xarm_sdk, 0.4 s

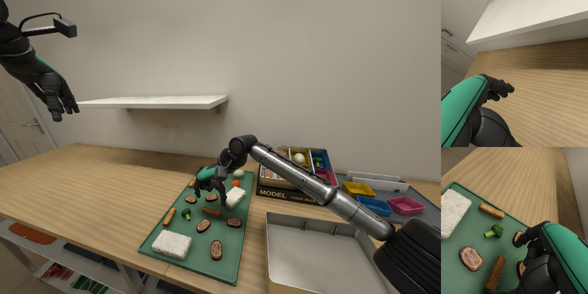R 500 178 83, 0 -1 -100, 14 99 -1, 51, tips 15 1 125, 15 92 126, 6 43 75, -10 40 66, -22 39 60. L 421 537 368, 1 1 -100, -71 -70 -1, 96, tips 15 12 123, 21 -106 124, 4 -106 125, -13 -107 122, -28 -104 102. Base. Head 17 16. Camera 158 27 429, 87 28 -41, 28 -96 -4
right.set_servo_cartesian([499.5, 178.1, 82.9, -179.5, -0.1, 171.9])
right.set_gripper_position(456)
right.move_thumb(15.4, 1.4, 124.6)
right.move_index(15.1, 92.4, 125.7)
right.move_middle(6.1, 43.3, 74.6)
right.move_ring(-9.9, 40.0, 66.1)
right.move_little(-21.6, 39.0, 59.6)
left.set_servo_cartesian([421.1, 536.6, 368.3, -179.2, 0.0, -45.5])
left.set_gripper_position(850)
left.move_thumb(15.0, 12.0, 123.1)
left.move_index(21.1, -105.7, 124.2)
left.move_middle(4.0, -106.2, 125.3)
left.move_ring(-12.5, -106.9, 121.5)
left.move_little(-28.1, -104.4, 102.2)
base.move(0.0, 0.0, 0.0)
head.move(16.7, 16.0)

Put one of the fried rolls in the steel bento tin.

right.set_servo_cartesian([502.8, 179.5, 48.3, -180.6, -0.1, 171.9])
right.set_gripper_position(458)
right.move_thumb(15.4, 1.1, 124.5)
right.move_index(15.2, 92.6, 125.7)
right.move_middle(6.1, 43.8, 74.4)
right.move_ring(-9.9, 40.0, 66.2)
right.move_little(-21.4, 39.1, 59.6)
left.set_servo_cartesian([421.5, 536.6, 368.1, -179.2, 0.0, -45.5])
base.move(-0.1, 0.1, 0.0)
